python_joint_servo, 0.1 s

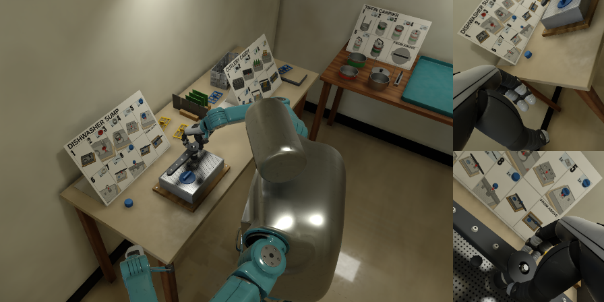R joints 28 66 -26 129 38 -84 61, 449 -343 140, 0 0 -100, 96 -28 0, 44, tips 15 16 124, 24 76 125, 6 76 125. L joints 119 73 -124 126 86 -39 2, 418 239 168, 0 0 -100, -64 77 0, 42, tips 15 -19 125, 24 -76 125, 6 -75 125. Torso joints 307. Base. Camera 62 694 1241, 16 -68 -71, -96 -26 4
right.servo_j([0.486, 1.153, -0.453, 2.257, 0.659, -1.458, 1.073])
right.gripper.move(0.044)
right.move_thumb(0.015, 0.016, 0.124)
right.move_index(0.024, 0.076, 0.125)
right.move_middle(0.006, 0.076, 0.125)
left.servo_j([2.083, 1.276, -2.166, 2.203, 1.508, -0.684, 0.032])
left.gripper.move(0.042)
left.move_thumb(0.015, -0.019, 0.125)
left.move_index(0.024, -0.076, 0.125)
left.move_middle(0.006, -0.075, 0.125)
torso.move(0.307)
base.move(0.000, 0.000, 0.000)

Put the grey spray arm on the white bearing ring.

right.servo_j([0.465, 1.147, -0.463, 2.246, 0.631, -1.435, 1.078])
right.gripper.move(0.030)
right.move_thumb(0.016, 0.036, 0.121)
right.move_index(0.023, 0.066, 0.124)
right.move_middle(0.006, 0.067, 0.123)
